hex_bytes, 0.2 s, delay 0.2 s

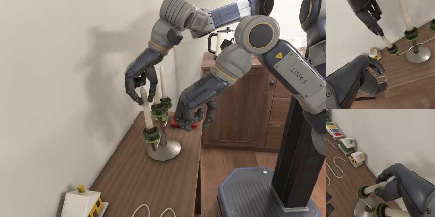R -78 229 490, 0 100 0, -99 0 -12, 11, tips 15 32 125, 24 58 126, 7 59 126, -10 40 62, -21 40 56. L 56 276 408, 0 100 0, 100 0 -5, 29, tips 15 -25 124, 24 -69 125, 6 -68 125, -10 -40 66, -21 -39 60. Base. Camera 1288, -5 48 88, 99 11 0

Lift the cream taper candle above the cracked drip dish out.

7E681276C8017FF7F2FFF8008008008008008008008008008008008008008008008067FD7FF800800800B3C800800800800800800800800800800800800800800800800800800
